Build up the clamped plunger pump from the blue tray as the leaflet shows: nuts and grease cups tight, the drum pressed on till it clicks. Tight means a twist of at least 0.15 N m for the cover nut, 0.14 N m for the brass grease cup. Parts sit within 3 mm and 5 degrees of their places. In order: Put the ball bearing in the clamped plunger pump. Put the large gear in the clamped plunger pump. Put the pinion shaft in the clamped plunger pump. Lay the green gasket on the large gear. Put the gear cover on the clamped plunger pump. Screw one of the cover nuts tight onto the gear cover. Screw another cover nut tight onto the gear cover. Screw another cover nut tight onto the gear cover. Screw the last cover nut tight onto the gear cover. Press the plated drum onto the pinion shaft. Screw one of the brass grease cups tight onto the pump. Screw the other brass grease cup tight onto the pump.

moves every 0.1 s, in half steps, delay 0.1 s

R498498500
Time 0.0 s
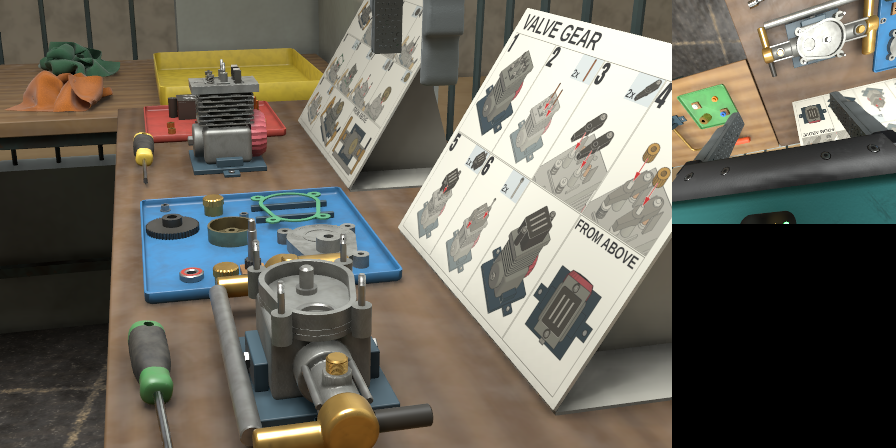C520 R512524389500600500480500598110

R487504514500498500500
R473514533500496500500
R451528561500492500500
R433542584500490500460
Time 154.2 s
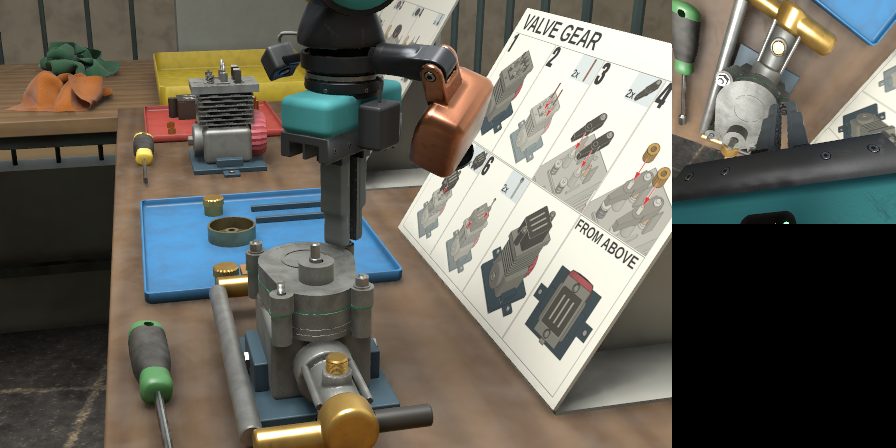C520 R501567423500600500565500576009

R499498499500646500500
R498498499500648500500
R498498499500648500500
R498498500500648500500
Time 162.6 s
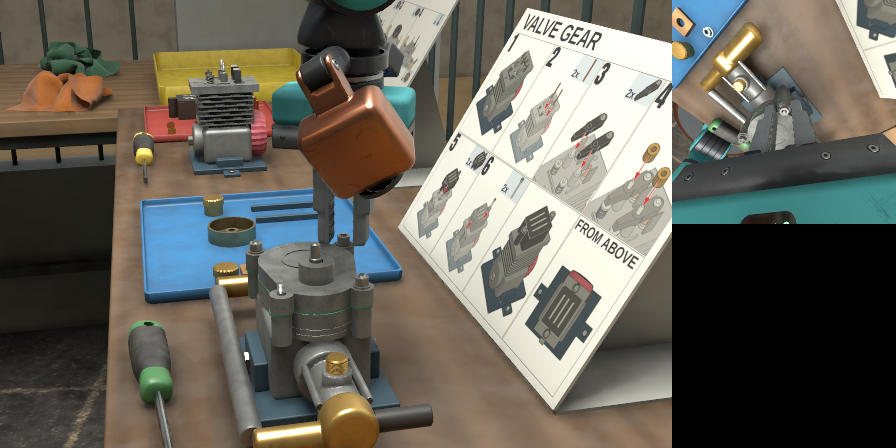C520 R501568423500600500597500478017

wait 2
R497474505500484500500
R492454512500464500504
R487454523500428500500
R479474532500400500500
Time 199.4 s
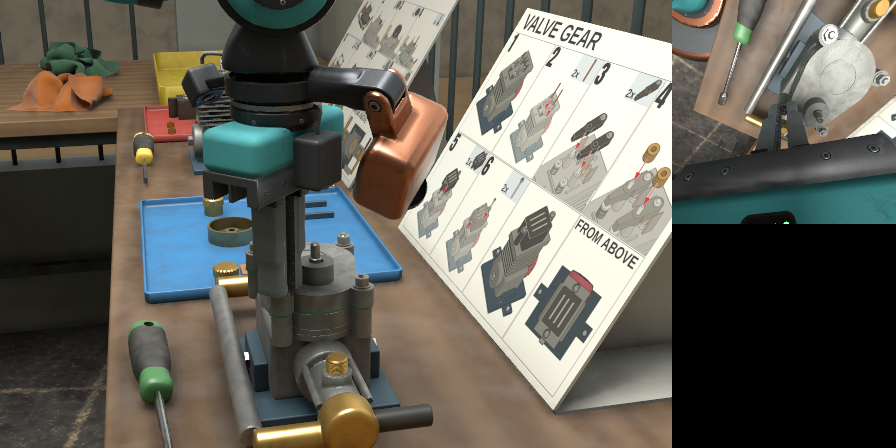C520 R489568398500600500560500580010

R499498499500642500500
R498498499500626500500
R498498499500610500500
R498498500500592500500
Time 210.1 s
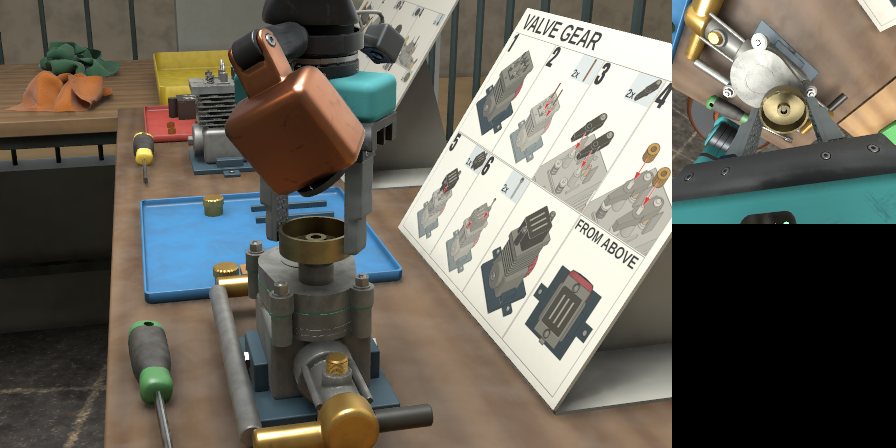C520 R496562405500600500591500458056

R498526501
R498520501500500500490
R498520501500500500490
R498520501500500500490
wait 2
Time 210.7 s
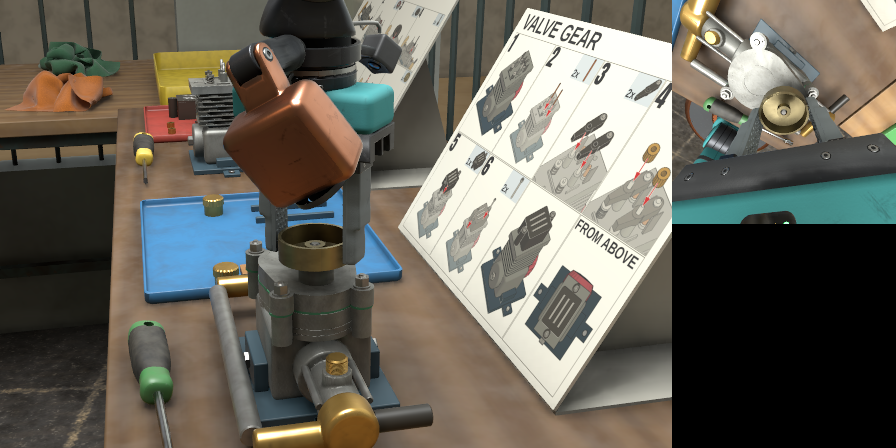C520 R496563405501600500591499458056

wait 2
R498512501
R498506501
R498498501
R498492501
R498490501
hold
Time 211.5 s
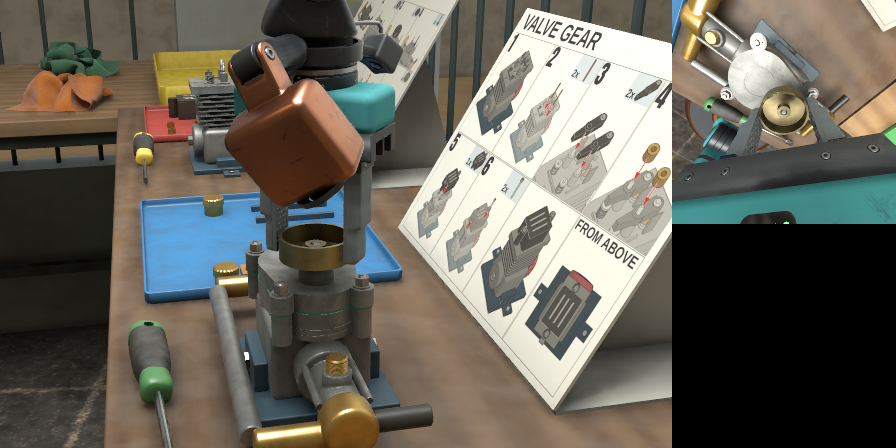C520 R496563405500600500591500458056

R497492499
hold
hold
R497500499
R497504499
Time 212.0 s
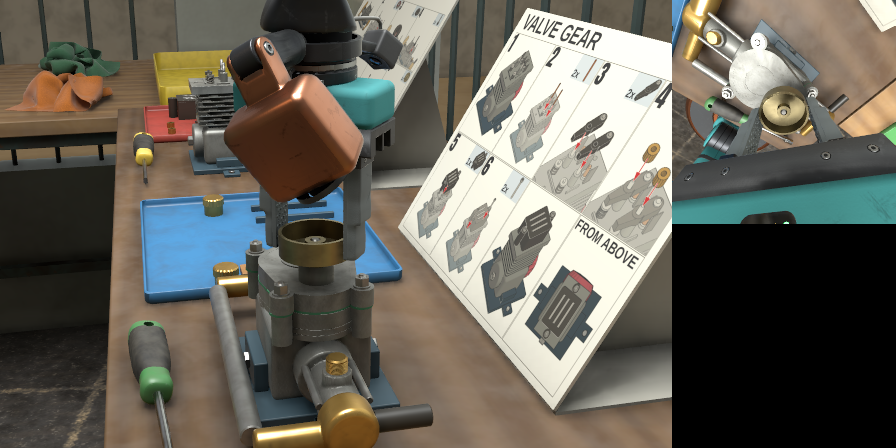C520 R496562405500600500591500458056

R498506501
hold
R498500501
hold
hold
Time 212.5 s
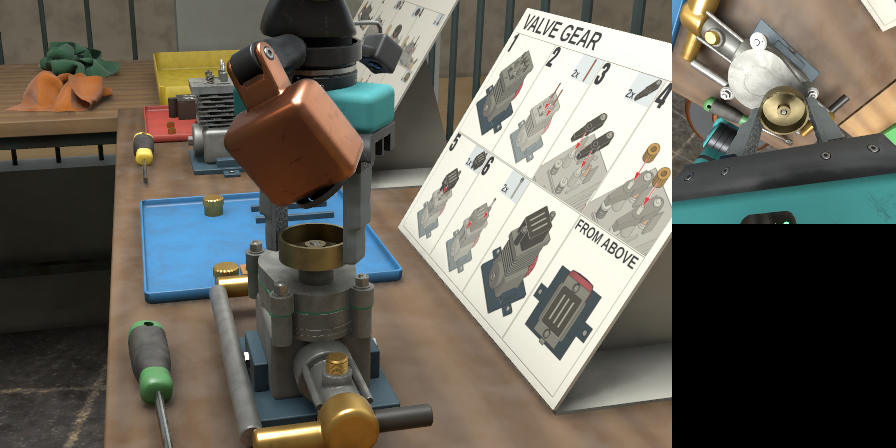C520 R496563405500600500591500458056

R498500501500500500513
hold
hold
hold
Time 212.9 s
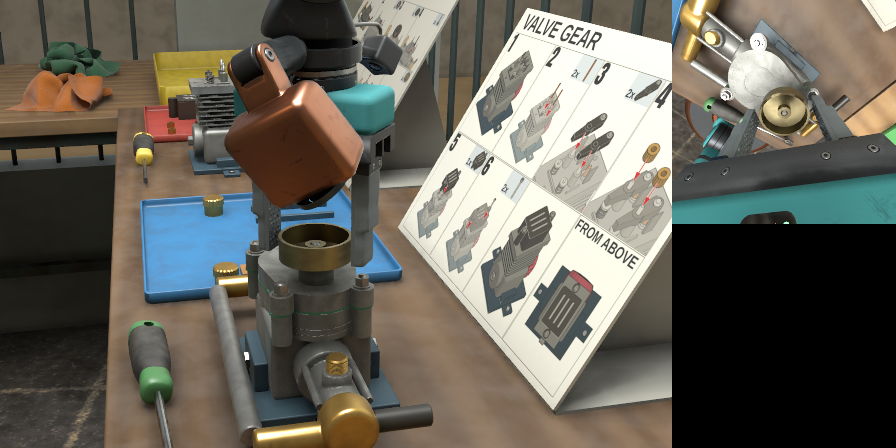C520 R496563405500600500591500458069

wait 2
R496472502500494500500
R493448508500480500500
R486440526500446500500
R476454545500410500500
R470482559500384500500
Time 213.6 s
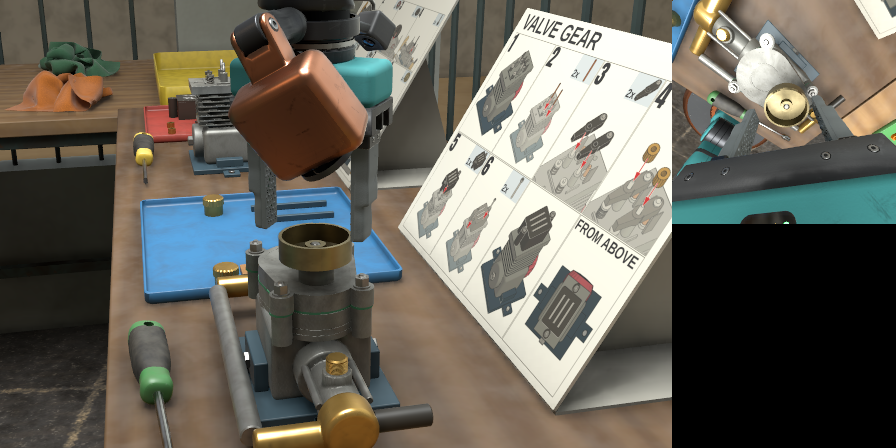C520 R495557406500600500594500467069

R466502564500372500470
R466516565502368500500
R465522565502368500500
R466522564502368501500
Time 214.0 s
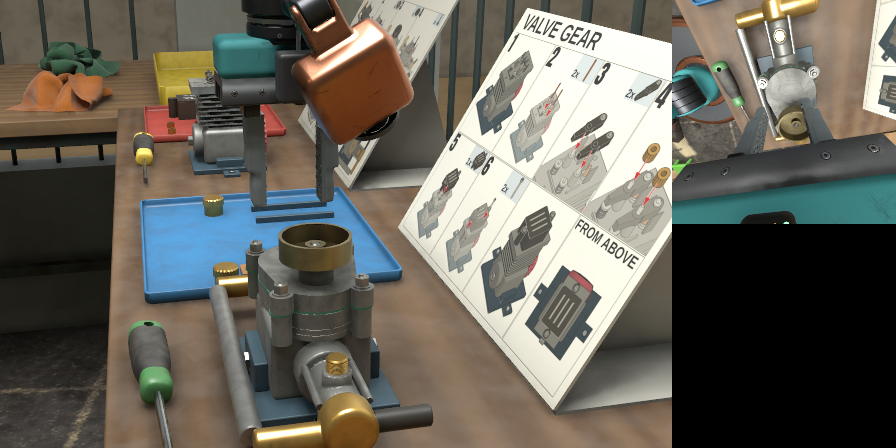C520 R490556416500600499594500534039

R466522566502368501500
R464522565500366500500
R465524565500366500500
R464524566502366499500
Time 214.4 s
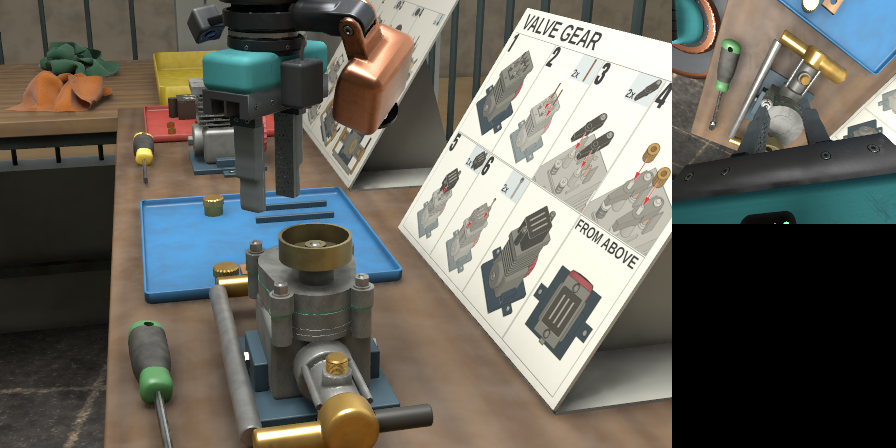C520 R485560427500600499546501589039

R465522566502368501500
R466522565502368502500
R466522565502368500500
R465524565502368501500
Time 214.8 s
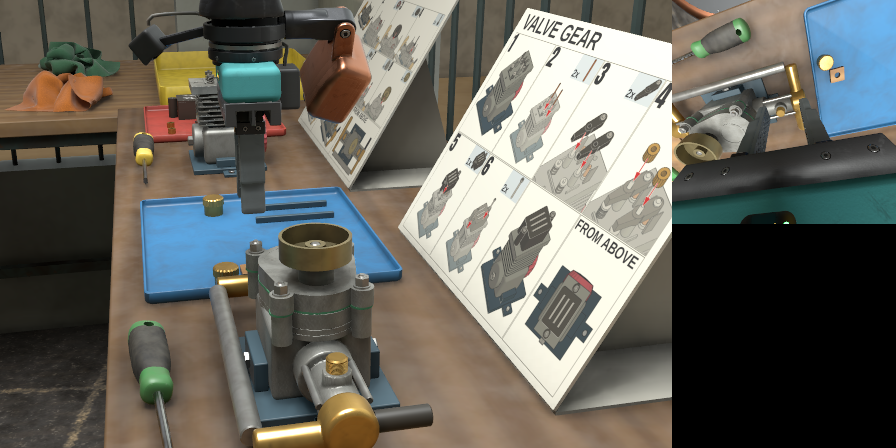C520 R479564438500600499472501596039

R465524565502368501500
R466530564502368501500
R468540560501376501500
R475552548501404502500
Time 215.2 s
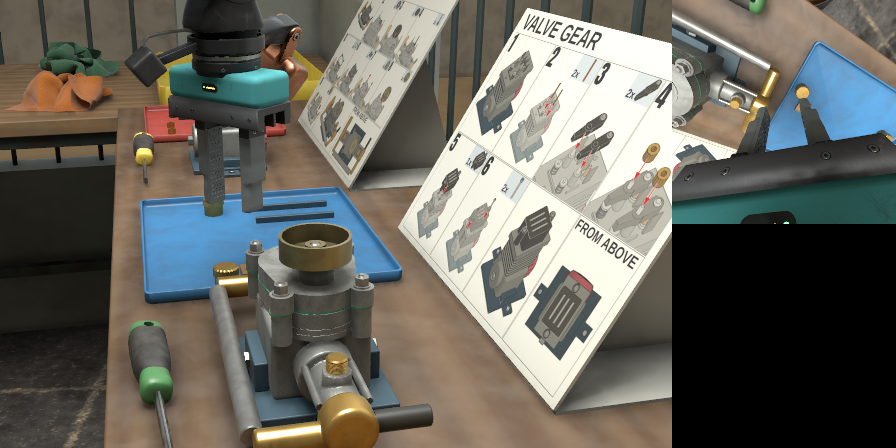C520 R474568448500600499414501551039

R483558530501438502500
R491544514
R496524503502490500500
hold
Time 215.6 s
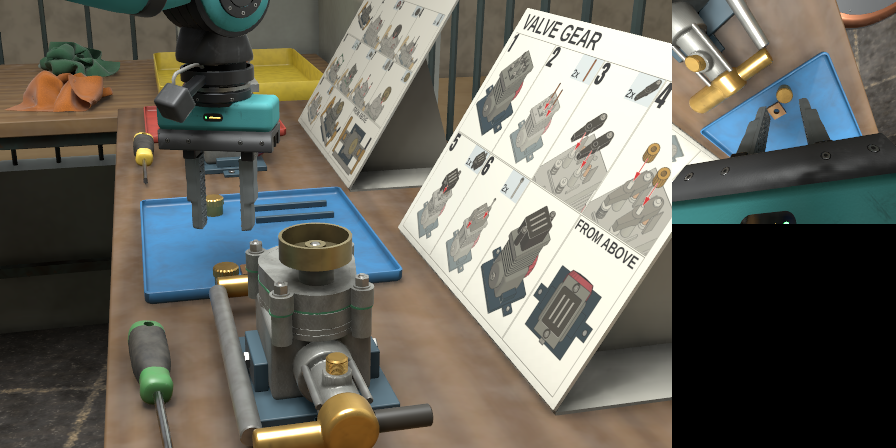C520 R471577455500600499400500509039

hold
R498498500
R498498500500500500500
R498508500
R498526498
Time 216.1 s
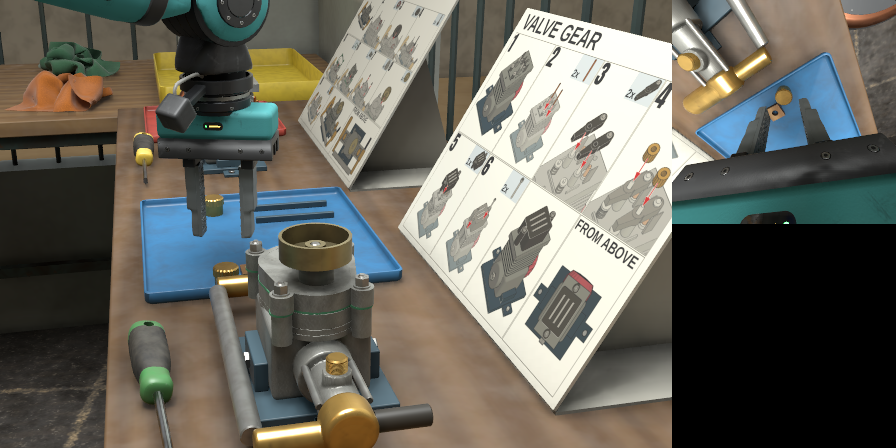C520 R471578455500600500400500508039

R498542498
R498550498
R500548500
R500538500
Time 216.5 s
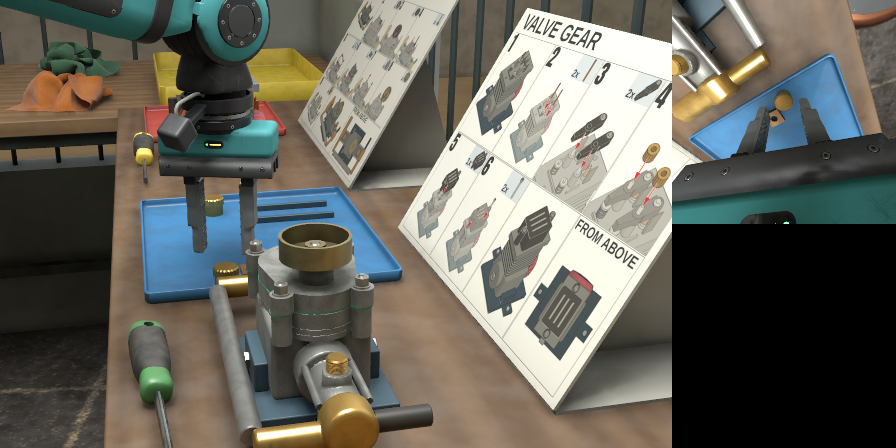C520 R471584455500600500400500508039

R498528498
hold
R498504498
hold
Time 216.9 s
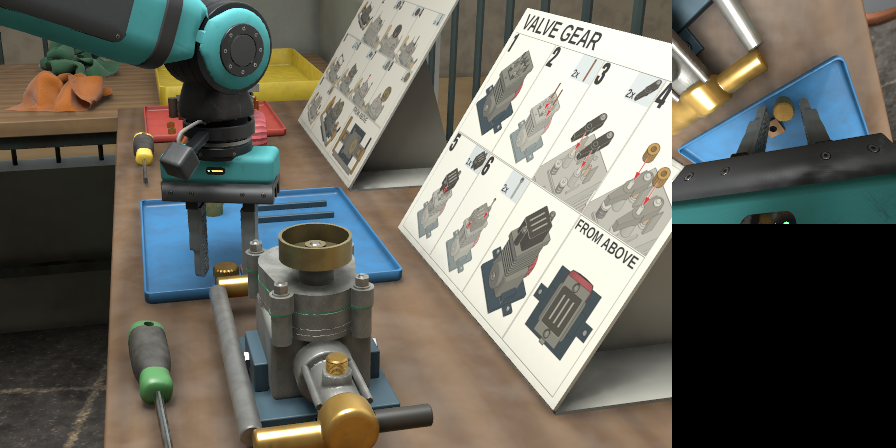C520 R471589455500600500400500508039

hold
R498498500500500500462
hold
hold
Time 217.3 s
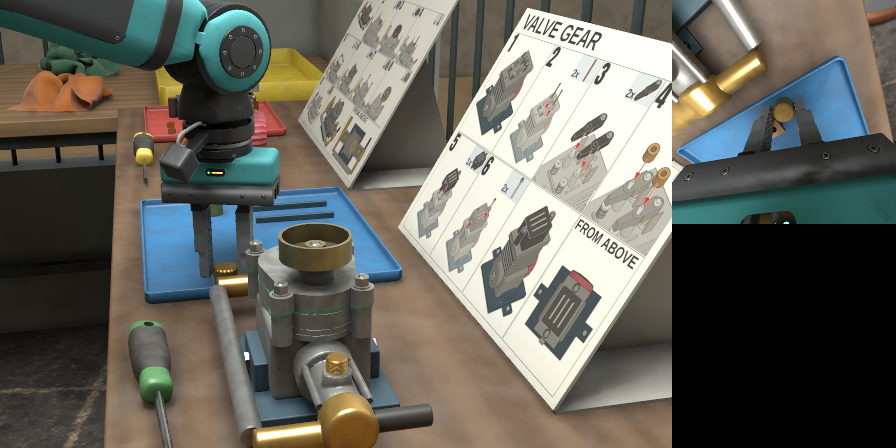C520 R471590455500600500400500508025

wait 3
R500470498
R502442496500494500500
R509410487500470500500
R516396477500442500500
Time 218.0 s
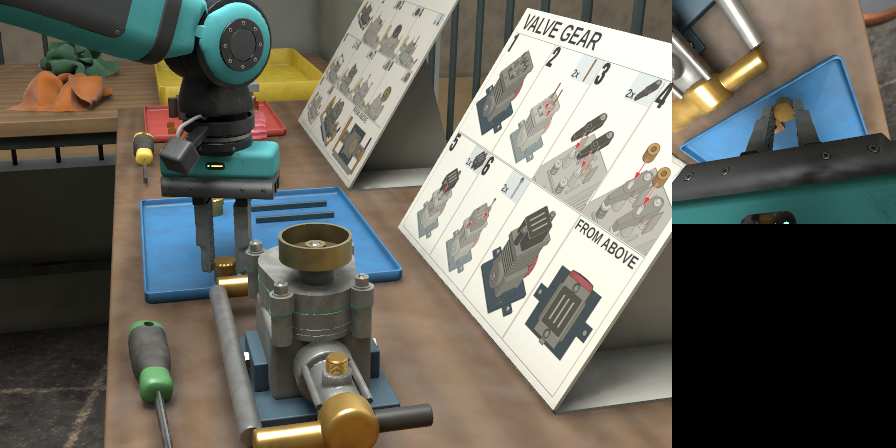C520 R471586455500600500400500508025

R527410467500412500500
R534432458500392500500
R537460454500382500500
R540476452498376499500
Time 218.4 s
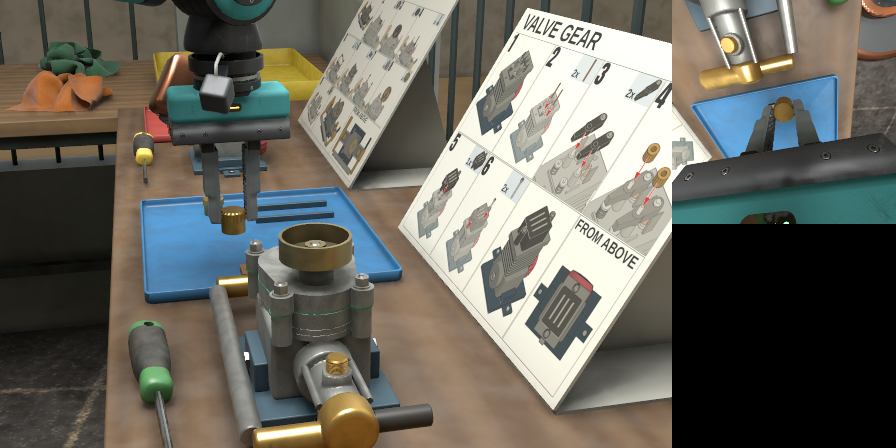C520 R474573451500600500403500475025

R538486452498376499500
R539490452498374499500
R540490452499374498500
R541490452499372498500
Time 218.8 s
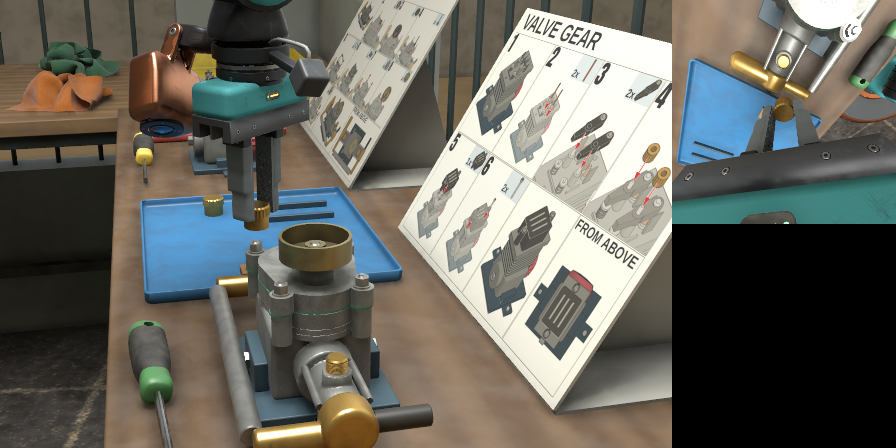C520 R481569443500600501449500414025

R535502457497386499500
R528516464498406500500
R518522478498438500500
R510516487
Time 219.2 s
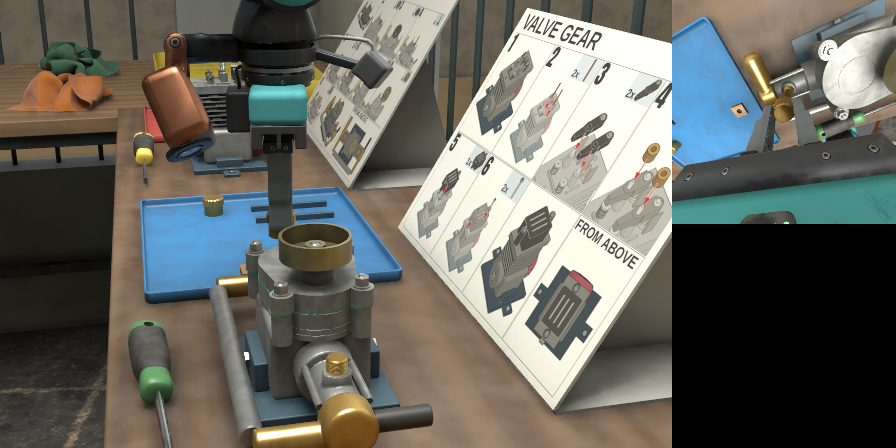C520 R487569436500600500512500401025

hold
hold
R498498499
hold
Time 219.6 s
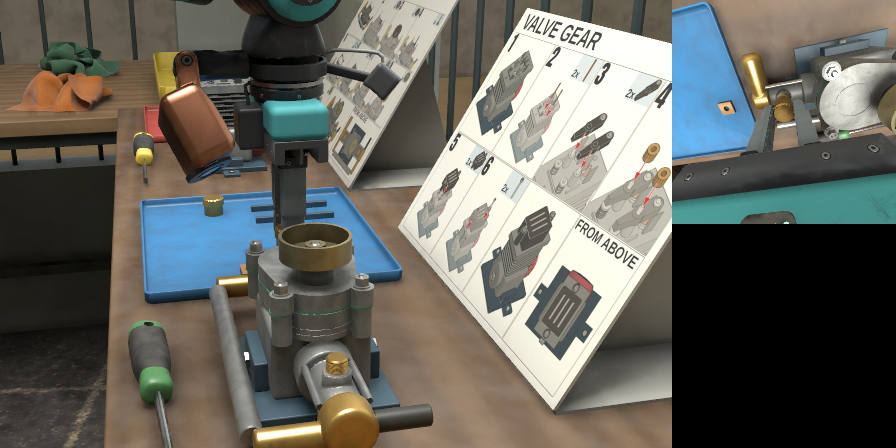C520 R489571434500600500526500403025

R498500499
R498508499
R498516499
R498522499
R498522499
hold
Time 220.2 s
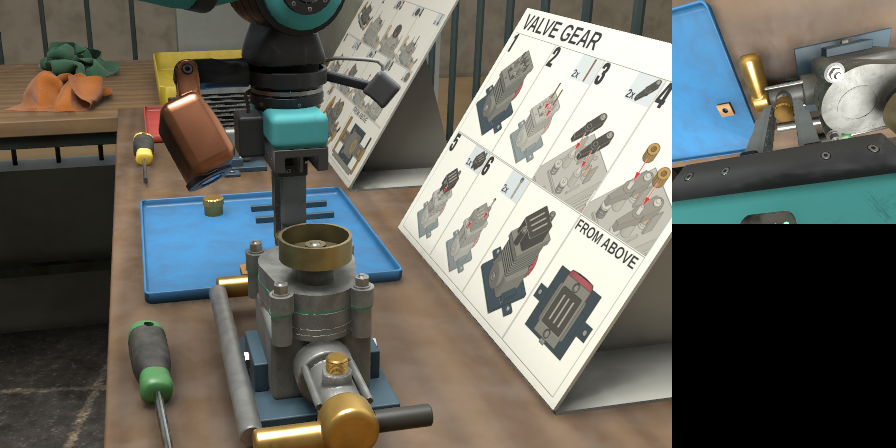C520 R489573434500600500526500403025

hold
hold
R498502499500546500500
R498502499500592500500
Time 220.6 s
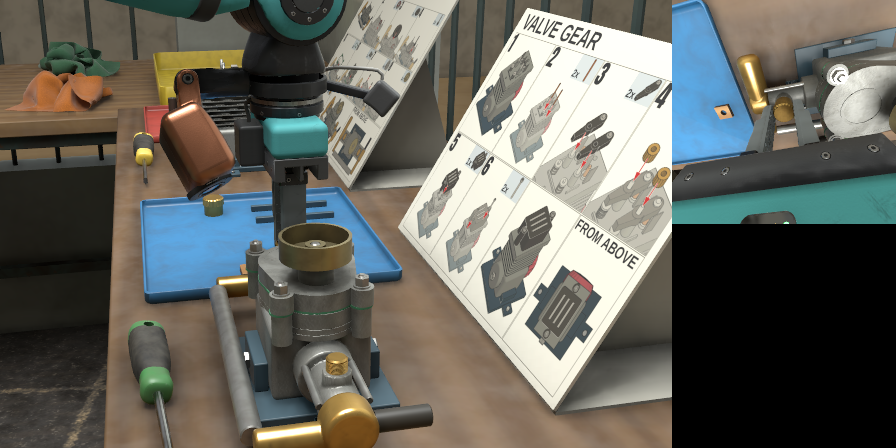C520 R489575434500600500526500403025

R498502500500632500500
R498502500500644500500
R498502500500648500500
R497502499500650500500
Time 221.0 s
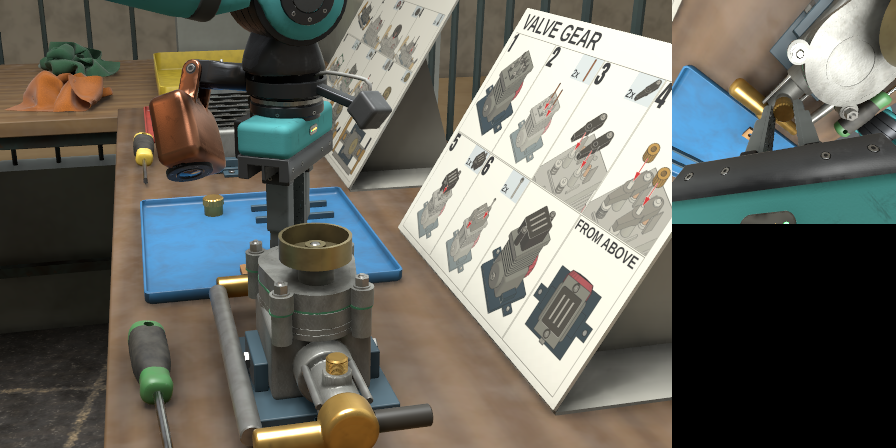C520 R489575434500600500459500409025

R499502498500650500500
R499502499500650500500
R498502499500650500500
R498502499500650500500
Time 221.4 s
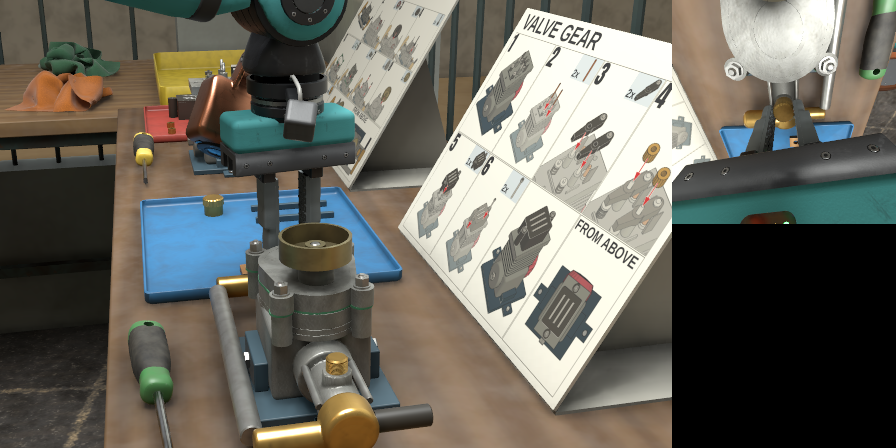C520 R489575434500600500405500470025

R498502500500650500500
R498502500500648500500
R498502498500648500500
R497502499500650500500
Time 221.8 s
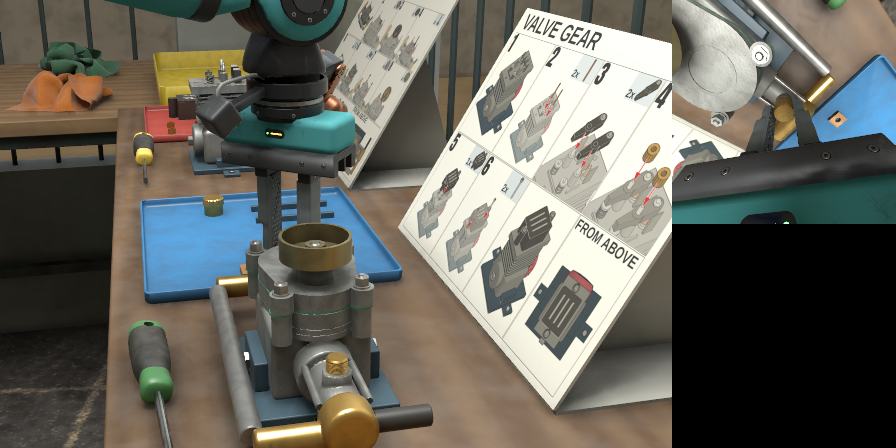C520 R489575434500600500409500542025

R499502498500650500500
R499502499500650500500
R498502499500650500500
R498502499500650500500
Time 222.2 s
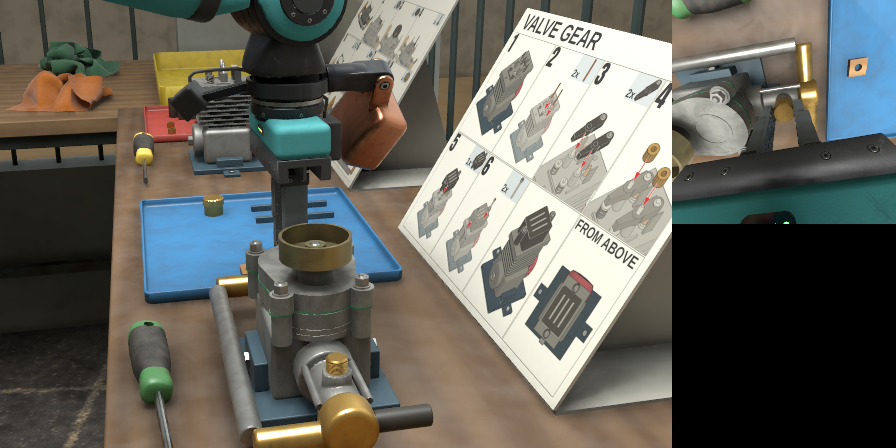C520 R489575434500600500480500598025

R498502500500650500500
R498502500500650500500
R497502499500650500500
R497502499500642500500
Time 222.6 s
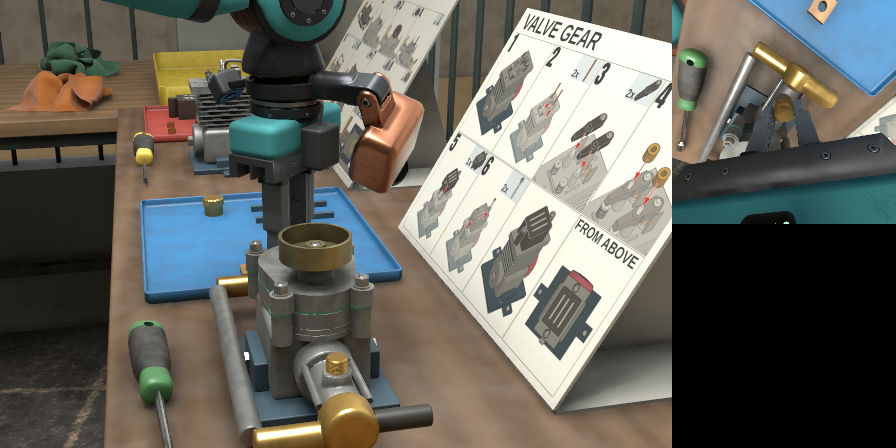C520 R489575434500600500560500580025

R499502499500602500500
R498502499500558500500
hold
hold
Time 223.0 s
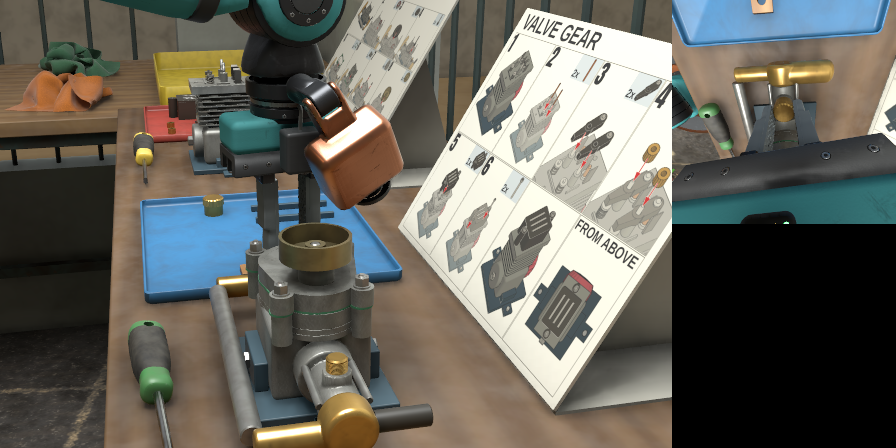C520 R489575434500600500593500538025

hold
hold
R498502499500500500510
R498502499500500500509
hold
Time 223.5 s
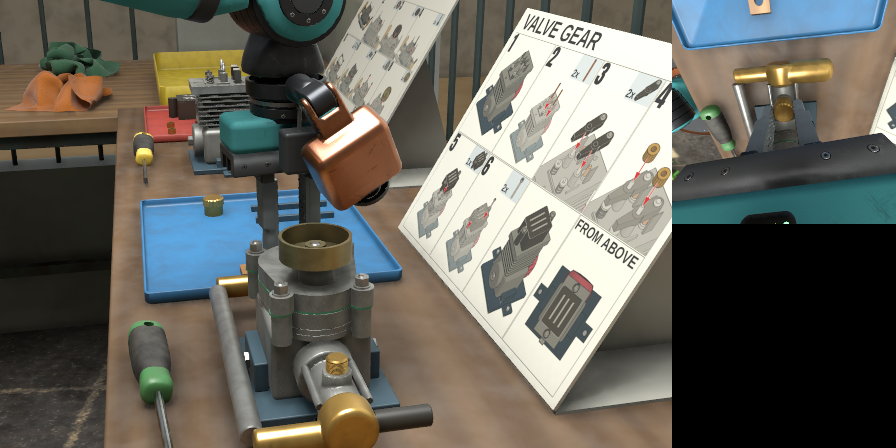C520 R489575434500600500593500536025

hold
R498496499500474500500
R498496499500430500500
R498496499500388500500
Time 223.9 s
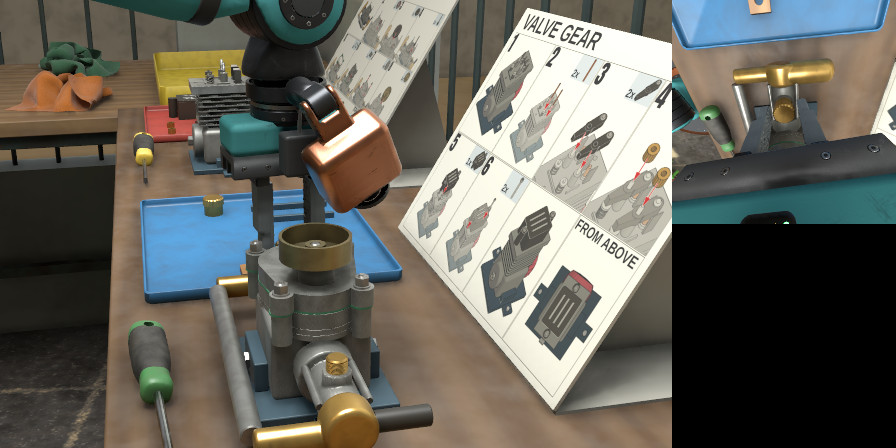C520 R489576434500600500592500538034

R498496499500364500500
R497496500500354500500
R497496500500352500500
R497498499500352500500
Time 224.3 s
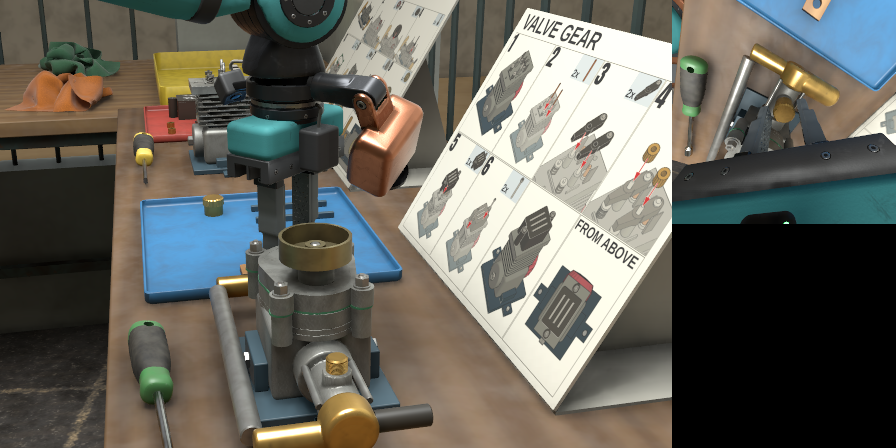C520 R489575434500600500548500588034

R498498499500352500500
R498498498502352500500
R498498500502352500500
R498498499502352501500
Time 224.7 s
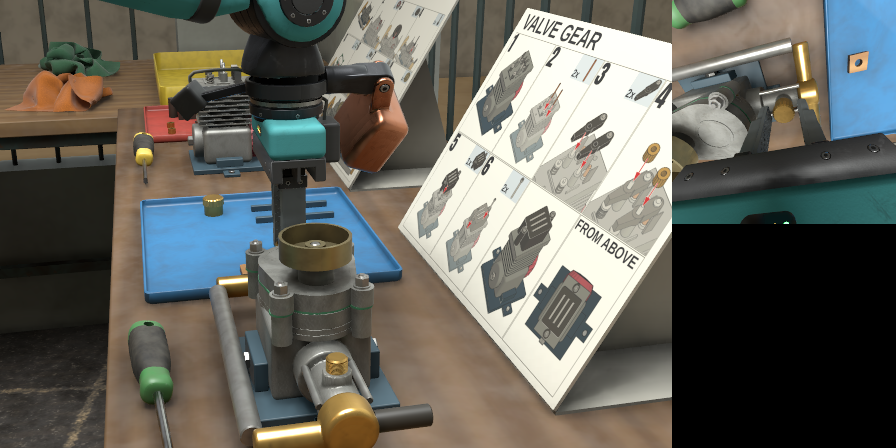C520 R489575435500600499467501594034

R500498500500352500500
R499498499500352500500
R499498498500352500500
R499498498500352500500
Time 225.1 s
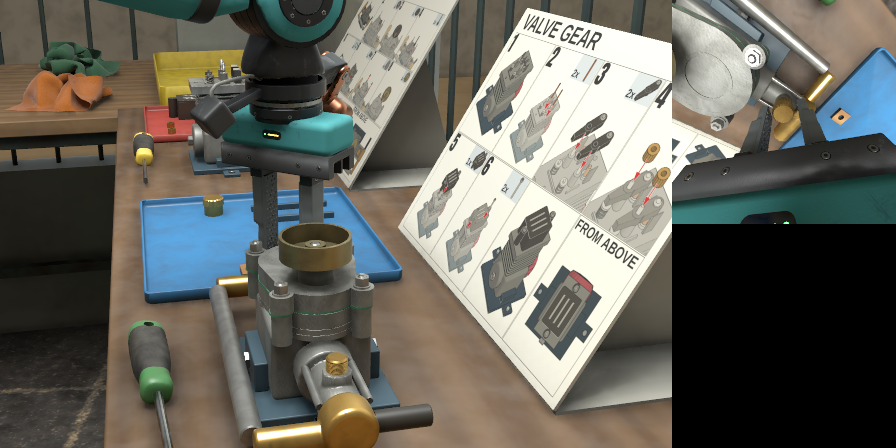C520 R489575435500600500408500538034

R500498498500352500500
R500498500500352500500
R498498500500352500500
R498498499500352500500
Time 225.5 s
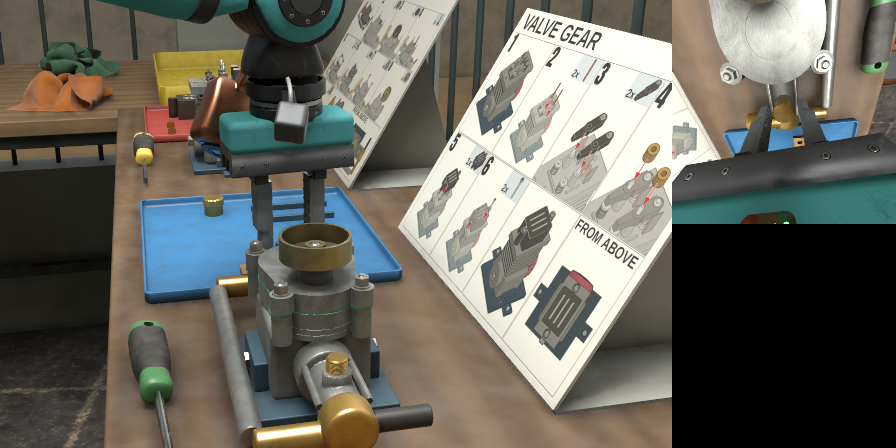C520 R489575434500600500406500467034

R498498499500352500500
R499498498498352501500
R498498501498352501500
R498498501498376501500
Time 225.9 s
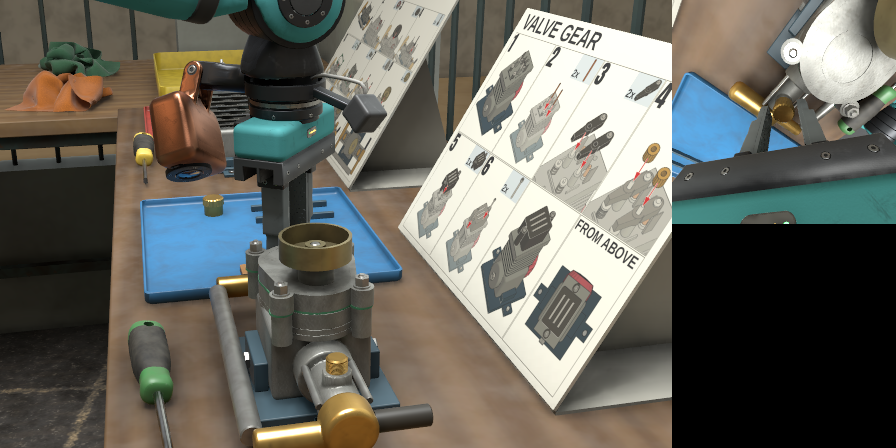C520 R489575434500600500471500404034

R498496500500420500500
R498496498500464500467
hold
R498498499
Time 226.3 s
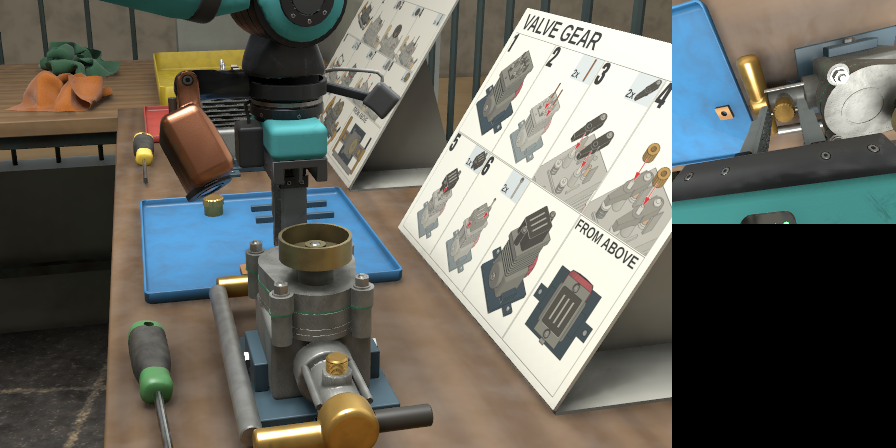C520 R489575434500600500526500403026

hold
R498498499500526500500
R498498499500570500500
R498498500500612500500
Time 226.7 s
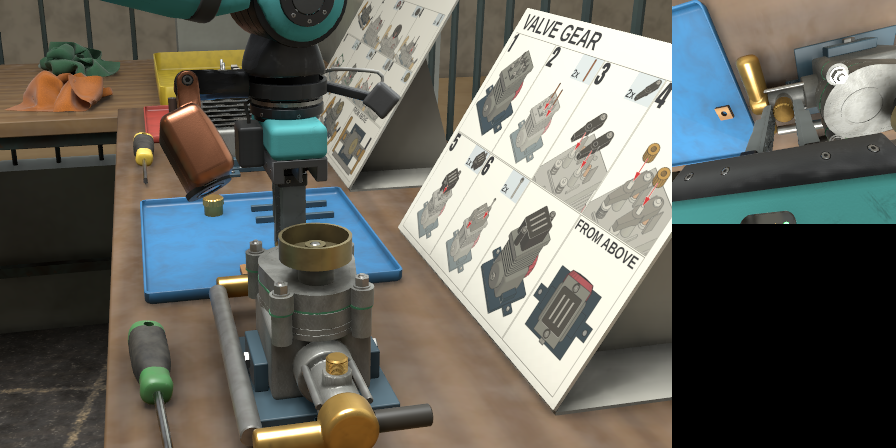C520 R489575434500600500521500402025

R498498500500636500500
R498498500500646500500
R498498498500648500500
R497498499500648500500
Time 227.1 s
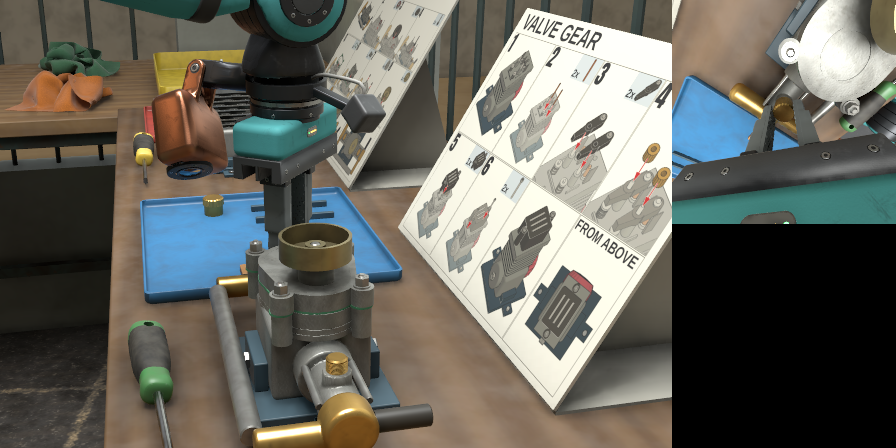C520 R489575434500600500449500414025

R497498500500648500500
R498498499500648500500
R498498499500648500500
R498498499500648500500
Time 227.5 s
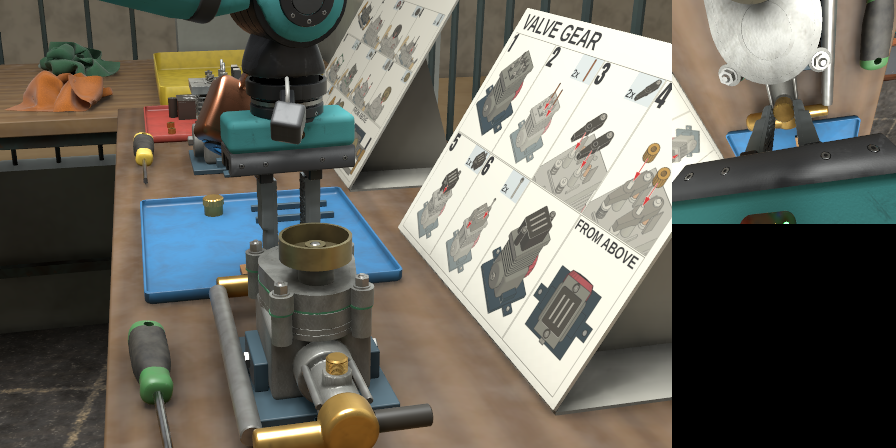C520 R489575435500600500402500481025

R498498500500648500500
R498498498500648500500
R497498499500648500500
R497498499500648500500
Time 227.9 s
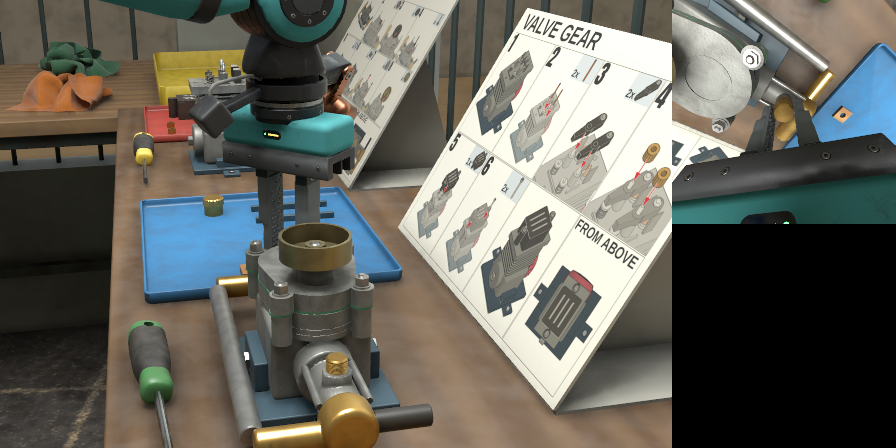C520 R489575434500600500420500560025

R497498500500648500500
R498498499500648500500
R498498499500648500500
R498498500500648500500
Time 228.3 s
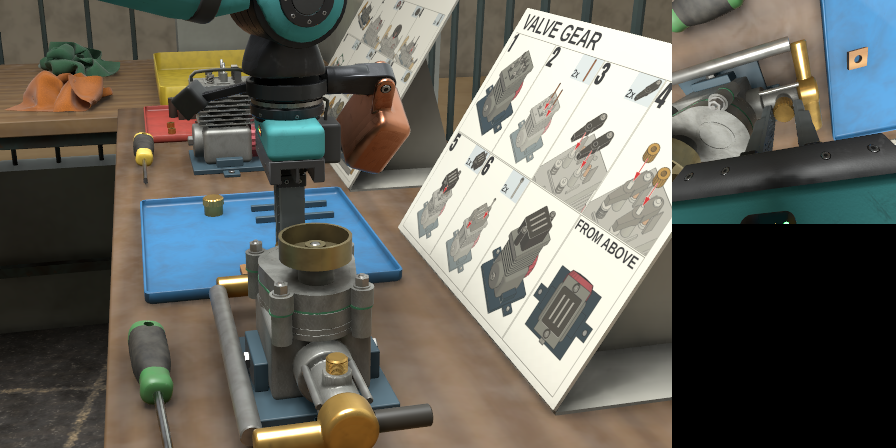C520 R489575434500600500491500600025

R498498500500648500500
R498498500500648500500
R497498499500648500500
R497498500500624500500
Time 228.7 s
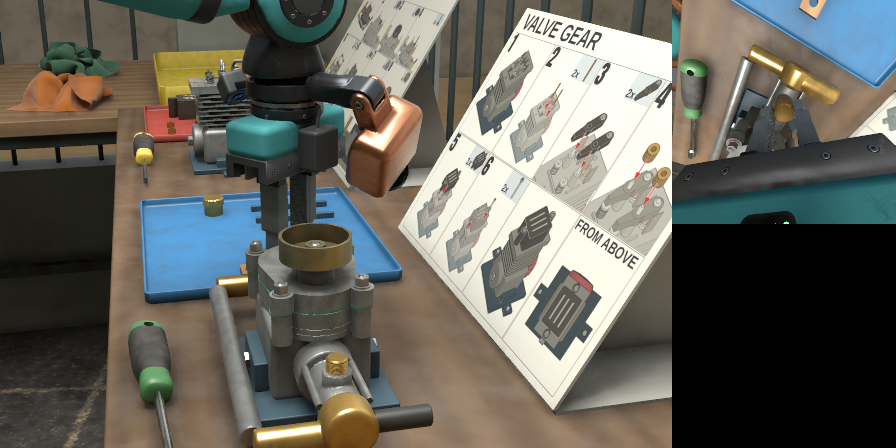C520 R489575434500600500568500574025

R497498500500580500500
hold
hold
hold
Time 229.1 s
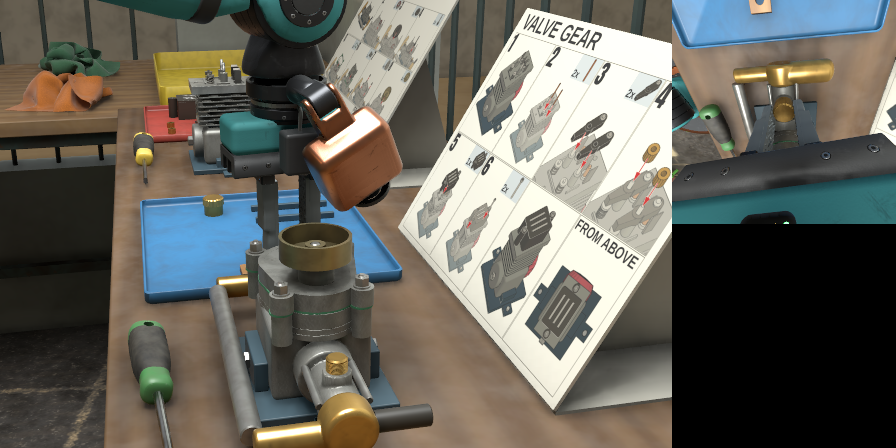C520 R489575434500600500593500537025

hold
R498498499500500500510
R498498499500500500509
R498498499
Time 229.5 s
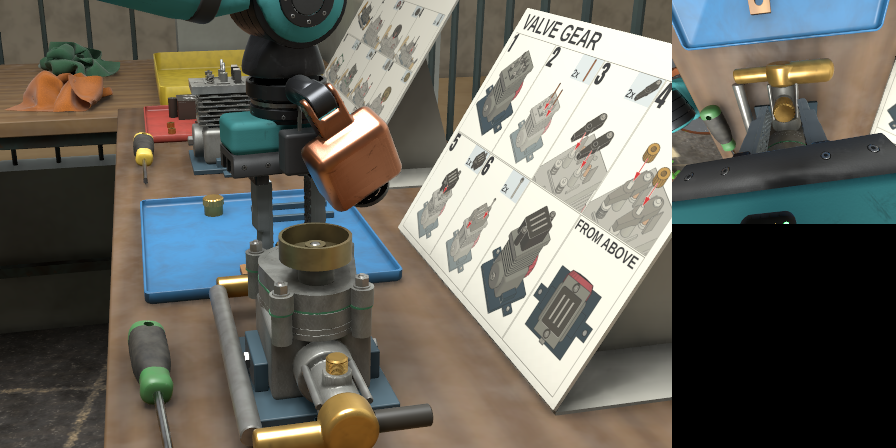C520 R489575434500600500593500536035

hold
R498498499500492500500
R498498499500452500500
R498498499500408500500
R498498499500372500500
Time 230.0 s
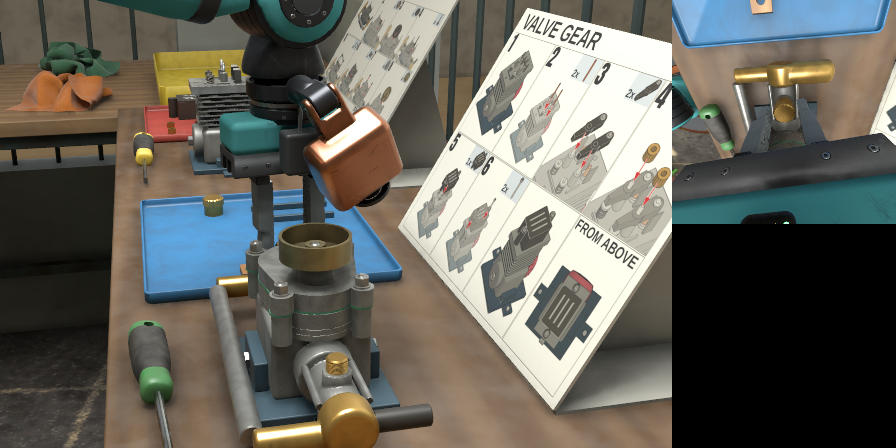C520 R489575434500600500591500541034

R498498499500356500500
R499498499500352500500
R497498499502352499500
R497498499502352499500
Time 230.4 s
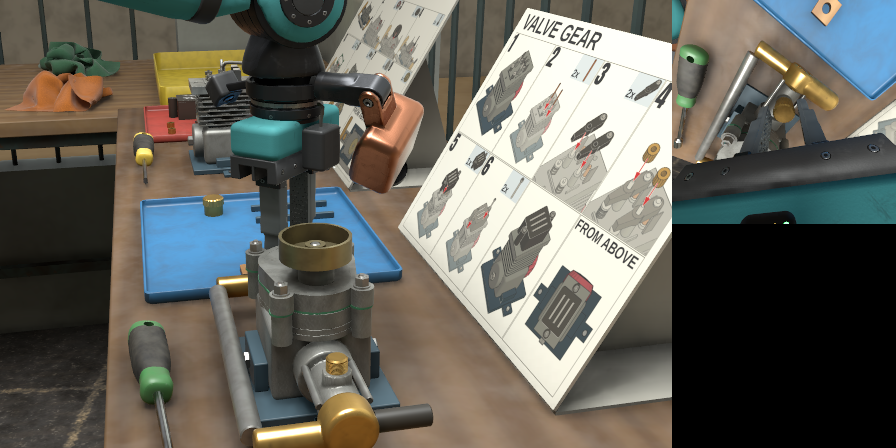C520 R489575434500600499538501592034

R498498498502352500500
R500498500500352500500
R500498500500352500500
R498498499500352500500
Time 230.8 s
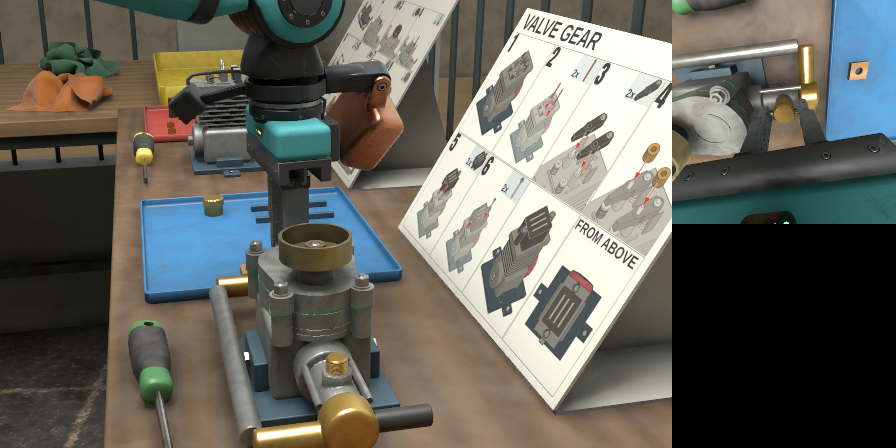C520 R489575434500600500457500590034

R498498499500352500500
R499498498500352500500
R499498498500352500500
R498498499501352502500
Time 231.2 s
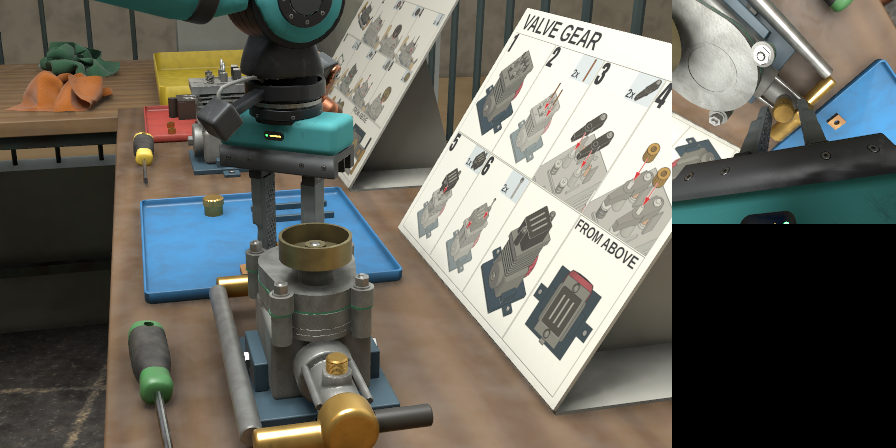C520 R489575434500600500404500528034

R498498500500352502500
R498498500500352500500
R500498500500352500500
R498498499500352500500
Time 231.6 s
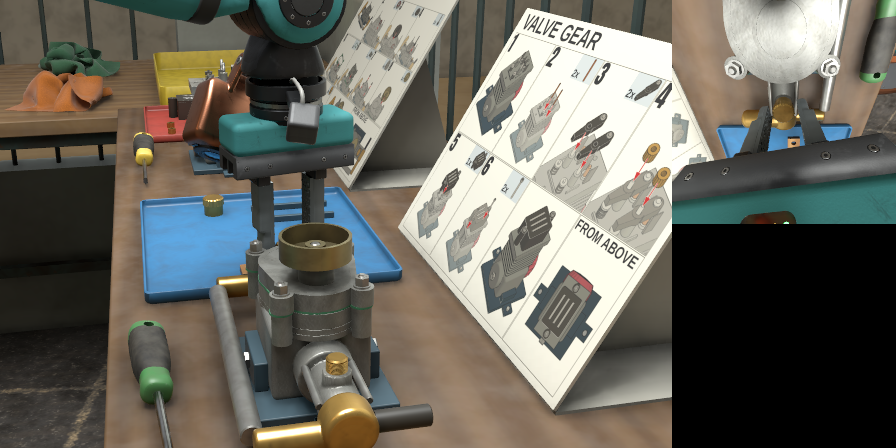C520 R489575435500600500415500448034

R499498499500352500500
R499498498500352500500
R497498499500360500500
R498496500500398500500
